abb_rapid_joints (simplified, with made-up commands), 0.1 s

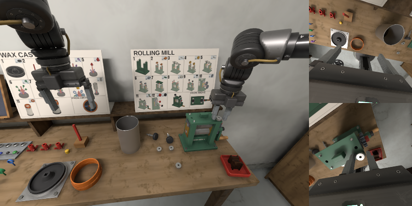R joints 138 36 -129 102 -75 35 160, 509 -329 185, 0 0 -100, -22 -97 0, 34. L joints 148 21 -126 97 -76 51 154, 486 227 293, 0 0 -100, 0 -100 0, 110. Torso joints 599. Base. Camera 140 -9 498, 85 -8 -52, -10 -100 0
T_ROB_R: MoveAbsJ [137.7,35.8,-128.9,101.9,-75.4,34.6,160.4], v10, fine, tool0;
T_ROB_R: g_MoveTo 34.5;
T_ROB_L: MoveAbsJ [148.2,21.5,-126.1,96.8,-75.9,51.1,154.1], v10, fine, tool0;
T_ROB_L: g_MoveTo 110.0;
Set_torso [598.6];
Set_base [0.0,0.0,0.0];

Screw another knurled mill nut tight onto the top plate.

T_ROB_R: MoveAbsJ [140.5,33.9,-129.6,99.3,-77.0,38.2,156.8], v150, fine, tool0;
T_ROB_L: MoveAbsJ [148.3,21.5,-126.2,96.8,-75.9,51.2,154.0], v10, fine, tool0;
